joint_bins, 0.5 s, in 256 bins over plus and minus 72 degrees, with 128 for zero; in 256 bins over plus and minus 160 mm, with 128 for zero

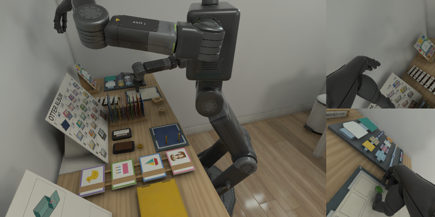R joints 19 34 -40 100 -1 -100 100, 421 -317 810, 2 -4 -100, 41 -91 4, 14, tips 18 26 106, 18 67 107, 6 44 74, -10 40 65, -22 39 58. L joints 99 11 -66 75 60 -95 55, 562 -6 1268, 1 -5 -100, -100 6 -1, 96, tips 15 12 123, 21 -106 124, 4 -106 125, -13 -107 122, -28 -104 102. Torso joints 384. Base. Camera 41 830 1419, 15 -83 -54, -99 -15 -5

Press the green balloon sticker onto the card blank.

125 128 137 131 144 129 124 37 128 128 128 128 128 128 128 128 129 128 128 129 129 128 129 128 128 128 128 128 128 128 255 128 128 128 128 128 128 128 128 128 128 128 128 128 128 128 128 128 128 128
